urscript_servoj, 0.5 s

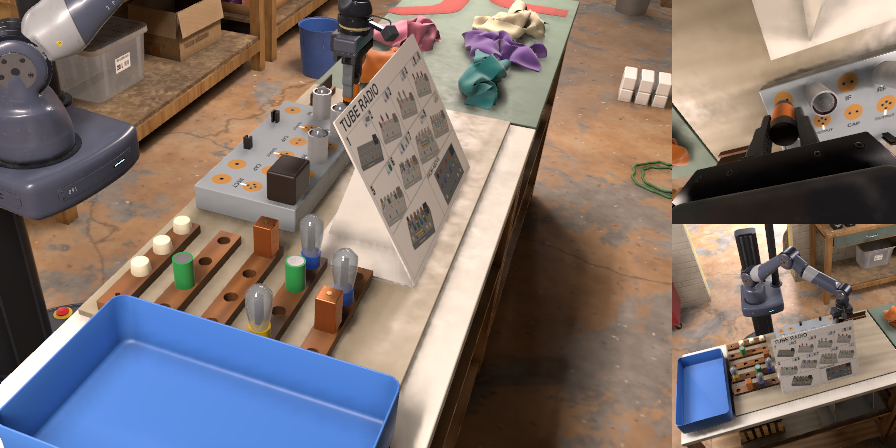R joints -47 60 43 0 77 41, 481 460 145, 0 0 -100, 12 -99 0, 32. Torso joints 513. Base. Camera 1073 -789 750, -36 74 -57, 89 46 4
servoj([-0.8276, 1.0513, 0.7480, 0.0006, 1.3410, 0.7095])
rq_move(180)
set_torso([0.513])
set_base([0.000, 0.000, 0.0000])

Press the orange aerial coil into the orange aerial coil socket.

servoj([-0.8271, 1.0901, 0.7767, 0.0008, 1.2724, 0.7089])
rq_move(254)
